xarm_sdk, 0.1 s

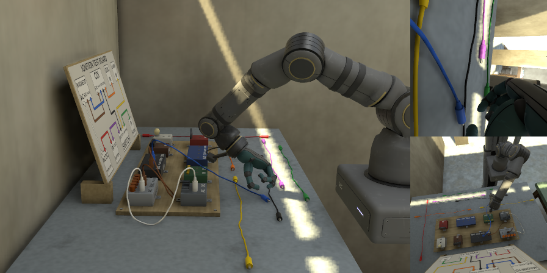R 358 -94 31, -22 61 -76, -91 -42 -7, 12, tips 14 22 91, 15 57 92, 5 37 63. Base. Camera 500 1036 470, 1 -97 -26, -100 -1 1
arm.set_servo_cartesian([357.7, -94.2, 30.6, -174.7, 40.1, -61.9])
arm.set_gripper_position(132)
arm.move_thumb(14.2, 21.6, 91.0)
arm.move_index(14.6, 56.8, 91.9)
arm.move_middle(4.9, 36.7, 62.5)
base.move(0.0, 0.0, 0.0)

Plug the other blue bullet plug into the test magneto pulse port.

arm.set_servo_cartesian([356.3, -93.7, 15.3, -174.6, 39.2, -61.8])
arm.set_gripper_position(131)
arm.move_thumb(14.2, 21.7, 91.0)
arm.move_index(14.6, 56.6, 91.9)
arm.move_middle(4.7, 36.9, 62.2)
base.move(0.0, 0.1, 0.0)
